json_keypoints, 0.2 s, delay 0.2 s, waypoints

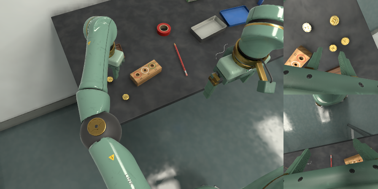R 406 -72 234, 0 0 -100, 0 100 0, 110. L 681 175 69, -2 -1 -100, 74 67 -2, 42. Camera 237 273 737, 42 -22 -88, -42 -91 3
{"right": {"points": [406.1, -72.3, 354.3, 406.0, -137.4, 234.4, 405.9, -7.4, 234.3]}, "left": {"points": [682.9, 176.7, 189.3, 704.1, 195.8, 68.6, 657.9, 154.3, 70.0]}}

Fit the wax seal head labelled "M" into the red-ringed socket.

{"right": {"points": [405.8, -72.2, 354.3, 405.7, -137.2, 234.4, 405.7, -7.2, 234.3]}, "left": {"points": [685.0, 175.1, 176.6, 708.7, 194.1, 56.4, 661.1, 154.2, 56.7]}}
